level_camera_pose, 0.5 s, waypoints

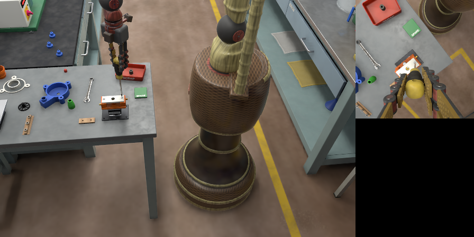R -218 846 1062, -1 100 0, 86 1 -51, 31. Base. Camera 1974, 1 74 67, 100 -2 0
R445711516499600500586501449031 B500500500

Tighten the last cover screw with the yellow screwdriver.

R443711515497600500576502565000
